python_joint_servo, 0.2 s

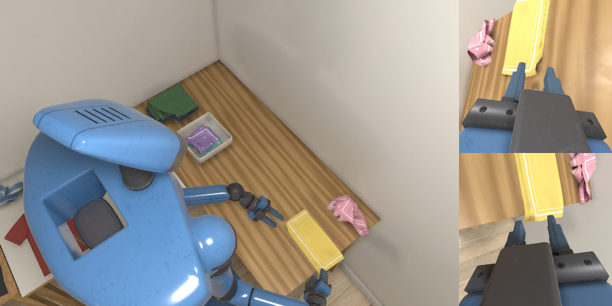R joints 54 -5 99 51 -91 -148, 413 -379 853, 64 44 -63, 72 -8 69, 40. L joints -32 -7 98 36 -44 -95, 431 -110 855, 41 -73 -55, -76 6 -64, 34. Torso joints 711. Base. Camera -26 -515 2378, 28 44 -85, 80 -60 -5
right.servo_j([0.943, -0.092, 1.726, 0.891, -1.586, -2.584])
right.gripper.move(0.040)
left.servo_j([-0.558, -0.131, 1.713, 0.626, -0.760, -1.656])
left.gripper.move(0.034)
torso.move(0.711)
base.move(0.000, 0.000, 0.000)

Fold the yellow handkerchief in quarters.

right.servo_j([0.920, -0.069, 1.728, 0.839, -1.605, -2.430])
right.gripper.move(0.060)
left.servo_j([-0.543, -0.143, 1.757, 0.577, -0.809, -1.603])
left.gripper.move(0.040)
